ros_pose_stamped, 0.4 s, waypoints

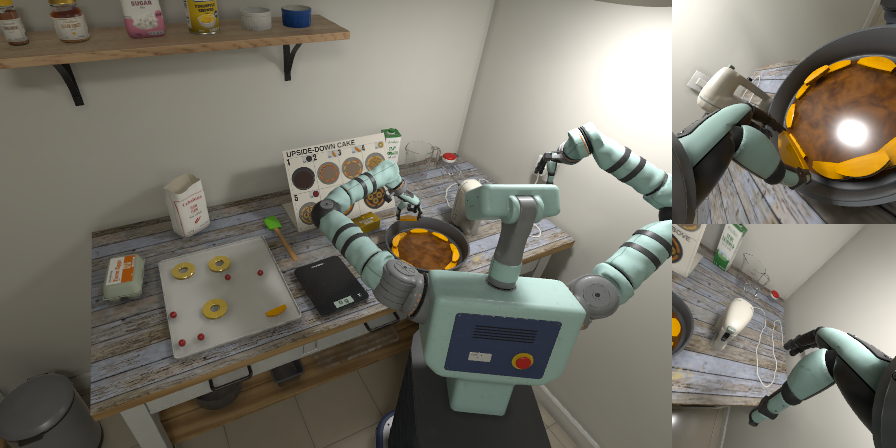R 470 -198 342, 0 0 -100, 100 0 0, 81, tips 13 -10 103, 18 89 104, 3 90 105. L 554 163 98, 0 0 -100, -10 100 0, 39, tips 13 -5 105, 13 -75 105, 6 -38 53. Base. Camera -602 352 964, 78 5 -62, 9 -100 4
right_pose: {position: {x: 0.4697, y: -0.1981, z: 0.3425}, orientation: {x: -0.707, y: -0.707, z: 0.002, w: 0.001}}
right_gripper: {position: 0.0806}
right_thumb: {thumb_x: 0.0126, thumb_y: -0.0104, thumb_z: 0.1033}
right_index: {index_x: 0.0178, index_y: 0.0890, index_z: 0.1043}
right_middle: {middle_x: 0.0034, middle_y: 0.0896, middle_z: 0.1053}
left_pose: {position: {x: 0.5537, y: 0.1628, z: 0.0979}, orientation: {x: -0.050, y: 0.999, z: 0.000, w: 0.001}}
left_gripper: {position: 0.0391}
left_thumb: {thumb_x: 0.0129, thumb_y: -0.0047, thumb_z: 0.1046}
left_index: {index_x: 0.0132, index_y: -0.0749, index_z: 0.1054}
left_middle: {middle_x: 0.0056, middle_y: -0.0378, middle_z: 0.0531}
base: {forward: 0.0000, left: 0.0000, turn_left: 0.000}

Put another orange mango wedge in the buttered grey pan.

right_pose: {position: {x: 0.4699, y: -0.1983, z: 0.3423}, orientation: {x: -0.707, y: -0.707, z: 0.002, w: 0.001}}
left_pose: {position: {x: 0.5336, y: 0.1267, z: 0.1057}, orientation: {x: 0.026, y: 1.000, z: -0.001, w: 0.000}}
left_gripper: {position: 0.0241}
left_thumb: {thumb_x: 0.0128, thumb_y: -0.0118, thumb_z: 0.1045}
left_index: {index_x: 0.0128, index_y: -0.0672, index_z: 0.1055}
left_middle: {middle_x: 0.0056, middle_y: -0.0374, middle_z: 0.0533}
